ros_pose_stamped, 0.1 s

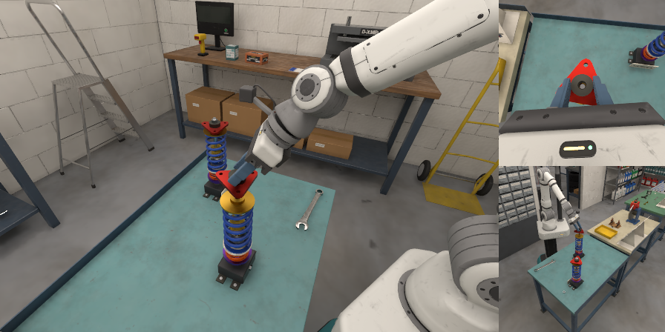R 443 237 348, 42 41 -81, 70 -71 0, 37. Camera 112 446 652, 66 -47 -59, -56 -82 3
pose: {position: {x: 0.4434, y: 0.2375, z: 0.3484}, orientation: {x: -0.881, y: -0.359, z: -0.285, w: 0.118}}
gripper: {position: 0.0374}

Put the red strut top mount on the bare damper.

pose: {position: {x: 0.4424, y: 0.2365, z: 0.3432}, orientation: {x: -0.881, y: -0.359, z: -0.286, w: 0.118}}
gripper: {position: 0.0000}
